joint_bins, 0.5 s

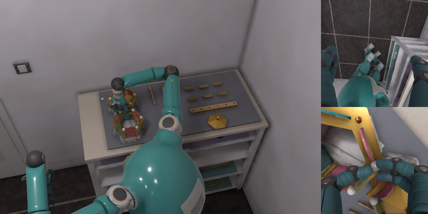R joints 101 89 -72 117 -76 88 -125, 428 -289 118, 0 1 -100, 100 -4 0, 5, tips 0 -12 128, 12 10 129, -12 11 129. L joints 124 101 -69 115 -58 111 4, 354 340 287, 0 1 -100, 73 -69 -1, 126, tips 0 75 145, 12 -74 147, -12 -74 147. Torso joints 435. Base. Camera -421 714 1682, 33 -56 -76, -86 -51 1

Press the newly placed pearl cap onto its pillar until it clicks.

129 128 129 128 130 130 128 9 128 127 128 128 129 128 128 129 128 128 128 128 128 128 128 128 255 128 128 128 128 128 128 128 128 128 128 128 128 128
